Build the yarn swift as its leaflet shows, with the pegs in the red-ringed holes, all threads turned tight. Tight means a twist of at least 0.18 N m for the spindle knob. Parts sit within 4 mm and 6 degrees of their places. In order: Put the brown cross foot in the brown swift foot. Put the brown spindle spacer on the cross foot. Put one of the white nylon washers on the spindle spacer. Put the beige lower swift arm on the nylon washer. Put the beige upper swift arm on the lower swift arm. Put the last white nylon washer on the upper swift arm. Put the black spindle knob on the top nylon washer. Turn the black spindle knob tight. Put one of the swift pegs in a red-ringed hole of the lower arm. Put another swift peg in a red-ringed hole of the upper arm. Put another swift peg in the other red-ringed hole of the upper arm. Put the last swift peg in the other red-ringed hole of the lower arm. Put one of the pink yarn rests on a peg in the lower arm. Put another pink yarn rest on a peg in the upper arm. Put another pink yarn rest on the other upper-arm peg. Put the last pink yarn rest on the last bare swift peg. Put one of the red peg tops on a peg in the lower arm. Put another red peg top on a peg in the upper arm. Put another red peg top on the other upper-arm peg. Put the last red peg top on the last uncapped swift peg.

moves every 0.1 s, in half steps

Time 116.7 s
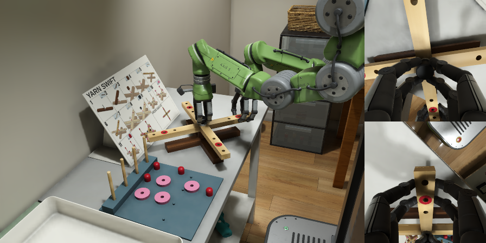C530 R552658529481598494532500405026t519479646i518521646m482521646r482479646e639615533 L514651516500600500486500599012t519514646i518485646m482490646r482509645e570601465

L500500500500492500500t500501500i500499500m500499500r500501500
L501500498500488500500t500502500i500499500m500499500r500502500
L501500498500472500500t500502500i500498500m500498500r500503500
L501500498500450500500t499505500i500495500m500493500r500508500
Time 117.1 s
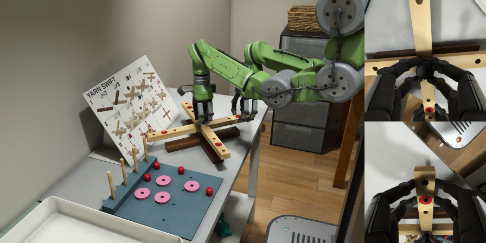C530 R552658529481598494532500405026t519479646i518521646m482521646r482479646e639615533 L514651516500600500475500597017t519516646i518483646m482488646r482511645e570601465

L501500498499424502500t499506500i500494500m500490500r500511501
L500498500499402502500t499506500i500495500m500490500r500512501
L503498499500390500500t500502500i500499500m500495500r500506501
L503498499502388501500i500501500r500501500
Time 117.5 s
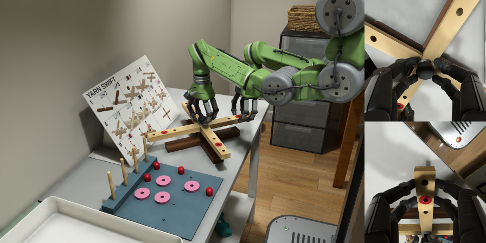C530 R552658529481598494532500405026t519479646i518521646m482521646r482479646e639615533 L514651516500600500420500561029t518523646i518477646m482478646r482522646e570598464

L503500499500388500500m500501500
L503500499500388500500
L502498501500388500500r500499500
L503498499500388500500t500499501
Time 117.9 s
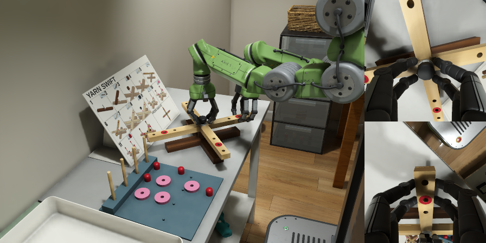C530 R552658529481598494532500405026t519479646i518521646m482521646r482479646e639615533 L514651516500600500400500493027t519522646i518479646m482479646r482522646e570595464

L501498498500388500500
L501498498500388500500
L501498498500388500500
L503498499500388500500
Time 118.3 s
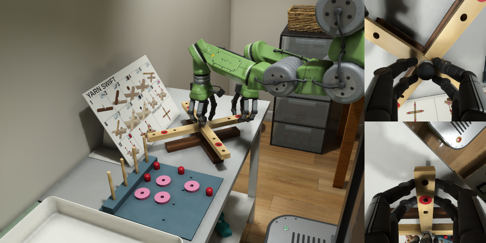C530 R552658529481598494532500405026t519479646i518521646m482521646r482479646e639615533 L514651516500600500446500416026t519521647i518479646m482479646r482521646e571591464

L503498499500388500500
L503498499500388500500
L500498500500388500500e500490500
L500500500500388500500
